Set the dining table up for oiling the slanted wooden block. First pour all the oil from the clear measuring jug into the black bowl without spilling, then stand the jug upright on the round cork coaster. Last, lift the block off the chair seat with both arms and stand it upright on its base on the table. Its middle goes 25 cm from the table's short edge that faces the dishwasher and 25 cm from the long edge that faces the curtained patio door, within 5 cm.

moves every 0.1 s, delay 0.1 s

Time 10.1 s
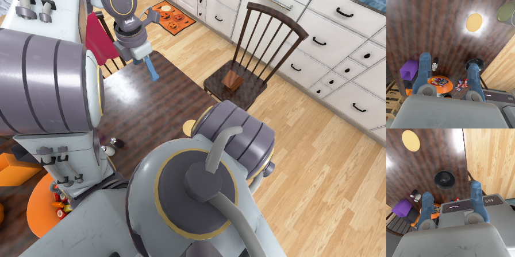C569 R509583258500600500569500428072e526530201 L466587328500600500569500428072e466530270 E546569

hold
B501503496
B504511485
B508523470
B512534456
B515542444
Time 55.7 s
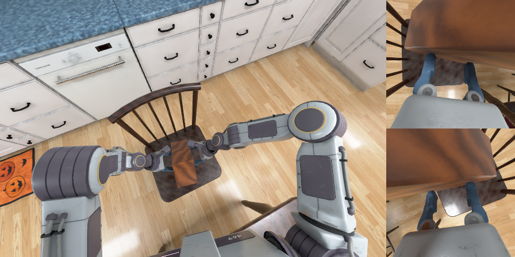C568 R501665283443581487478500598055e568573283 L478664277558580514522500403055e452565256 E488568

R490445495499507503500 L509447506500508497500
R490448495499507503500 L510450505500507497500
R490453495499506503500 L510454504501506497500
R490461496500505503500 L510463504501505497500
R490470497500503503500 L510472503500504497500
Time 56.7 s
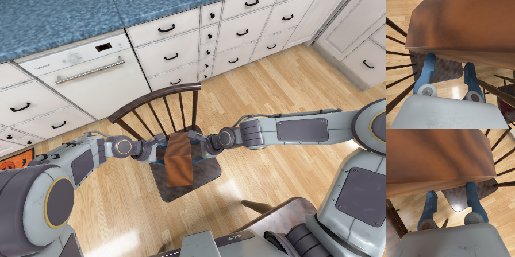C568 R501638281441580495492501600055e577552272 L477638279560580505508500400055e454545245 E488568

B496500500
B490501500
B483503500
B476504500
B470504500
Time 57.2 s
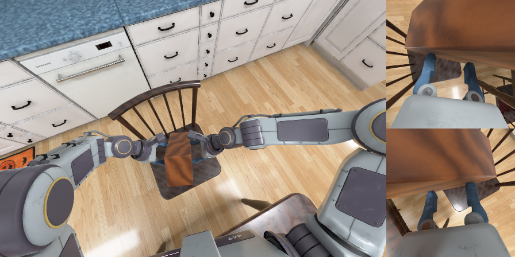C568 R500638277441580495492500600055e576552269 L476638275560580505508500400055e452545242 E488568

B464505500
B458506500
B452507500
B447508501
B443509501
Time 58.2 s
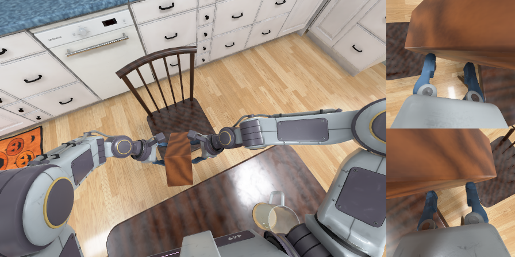C568 R497637275441580495492501600055e573551270 L473637273560580505508500400055e449544243 E488568

B430510501
B430510500
B431510500
B432510501
B434510501
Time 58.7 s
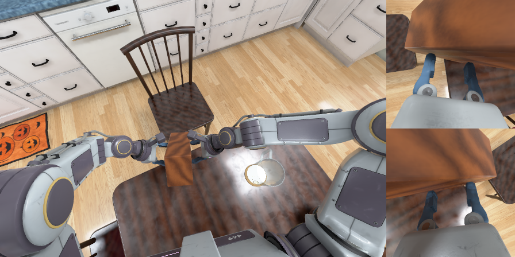C568 R501637276441580496494501600055e577551269 L477637274560580504506500400055e452544245 E488568

B437510500
B441509500
B445508500
B449507500
B454507500
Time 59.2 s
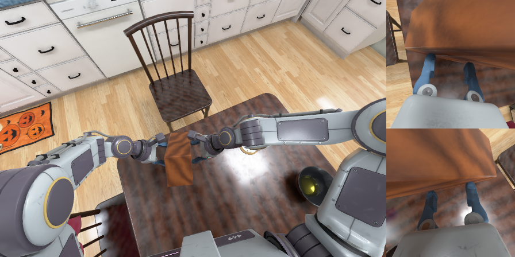C567 R502635283441580496494501600055e578549276 L478634282560580504507500400055e454542251 E488568

B460506500
B466505500
L510498503 B473504501
B479503501
B486502500
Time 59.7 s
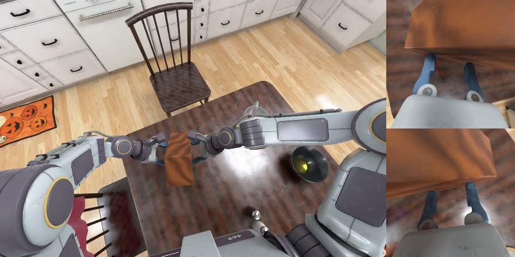C568 R499636276441580495493501600055e575550268 L475635274560580505508500400055e451543242 E488568

B492501500
hold
hold
hold
hold
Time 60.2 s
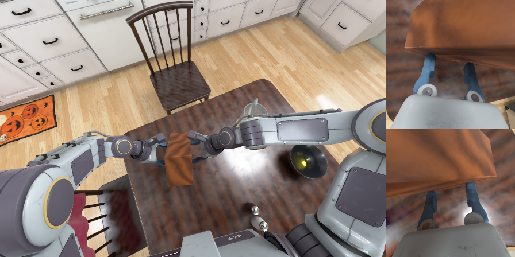C568 R502635276441580495492500600055e579549267 L479634274560580505509500400055e455542239 E488568

hold
R490498499 L510500502
R490500499 L509502502
R491502499 L509504502
R491503498 L509506501
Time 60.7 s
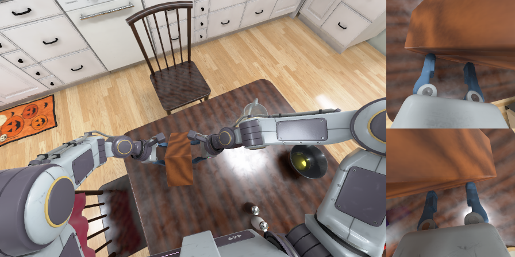C568 R502635276441580495492500600055e579549267 L479635274560580505509500400055e455542239 E488568

R491504498 L509506501
R490504499 L509506501
R490504499 L509505502
R490504499 L510505502
R491504499 L510505502
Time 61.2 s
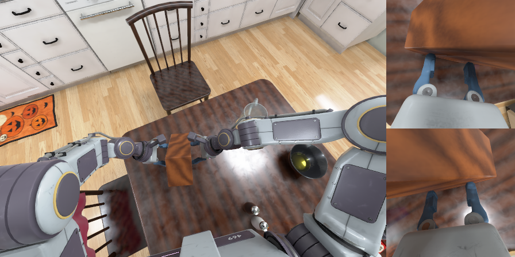C568 R502638276441580495492501600055e578551269 L479638273560580505509500400055e454544241 E488568

R491503499 L510506501
R490503498 L510506501
R490504498 L509506501
R490504498500500503500 L509506501
R490504499 L510505502
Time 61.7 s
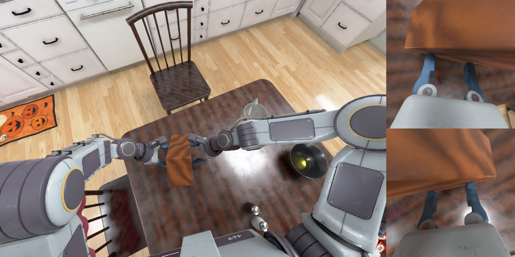C568 R502641276441580495492500600055e577553270 L479641273560580505509500400055e454546243 E488568

R491504499 L510506502
R491504499 L510506502
R490504499 L510506501
R490504499 L509505501
R490504499 L509505502
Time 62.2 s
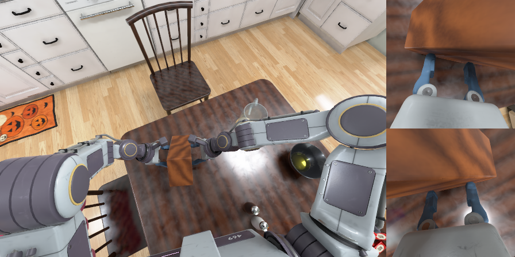C568 R503645276441580495492500600055e576555271 L479644273560580505508500400055e454548244 E488568

R490504499 L510505502
R490503499 L510506502
R490503498 L510506501
R490503498 L510506501
R490505498 L510506501
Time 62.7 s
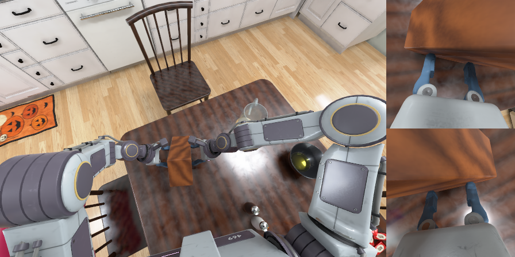C568 R502647275440580495492500600055e575557273 L479647273560580505508500400056e454551246 E488568

R500499501500500500500 L500499501500500500500
hold
hold
hold
hold
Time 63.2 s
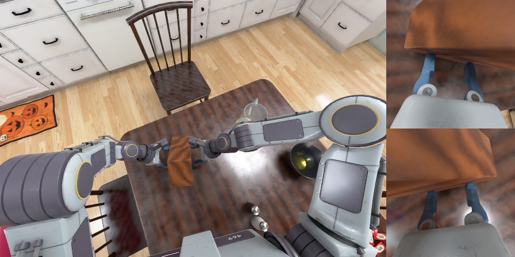C568 R503647276440580495492500600055e575557272 L478647274560580505508500400055e454551246 E488568

R501498501 L499498500
R504496501 L496495500
R507488500 L493488500
R509479500500500500503 L491479499500500500503
R511465501 L489466499
